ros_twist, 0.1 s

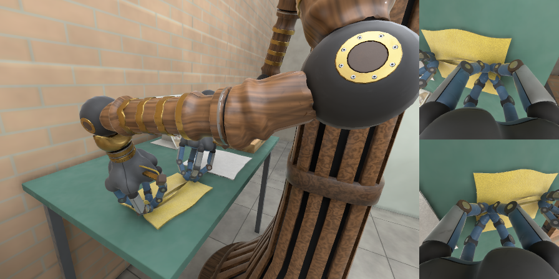R 295 134 29, 2 34 -94, 75 62 24, 6, tips 0 -14 178, 7 -1 173, 0 11 176, -15 6 176. L 308 324 29, -2 -34 -94, -66 71 -24, 7, tips 0 15 176, 11 2 176, -1 -12 177, -13 -3 175. Base. Camera -61 654 378, 46 -83 -31, -87 -49 4

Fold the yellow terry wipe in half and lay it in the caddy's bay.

right_twist: {linear: {x: 0.003, y: 0.000, z: 0.093}, angular: {x: 0.00, y: 0.00, z: 0.00}}
right_gripper: {position: 0.000}
right_thumb: {thumb_x: 0.000, thumb_y: 0.000, thumb_z: 0.000}
right_index: {index_x: 0.014, index_y: 0.001, index_z: -0.005}
right_middle: {middle_x: 0.000, middle_y: 0.000, middle_z: 0.000}
right_ring: {ring_x: 0.000, ring_y: 0.000, ring_z: 0.000}
left_twist: {linear: {x: -0.009, y: -0.002, z: 0.084}, angular: {x: 0.00, y: 0.00, z: 0.00}}
left_gripper: {position: 0.000}
left_thumb: {thumb_x: 0.000, thumb_y: 0.011, thumb_z: 0.000}
left_index: {index_x: 0.010, index_y: 0.002, index_z: 0.010}
left_middle: {middle_x: 0.000, middle_y: -0.009, middle_z: 0.010}
left_ring: {ring_x: -0.010, ring_y: 0.001, ring_z: 0.010}
cmd_vel: {linear: {x: 0.000, y: 0.000}, angular: {z: 0.00}}
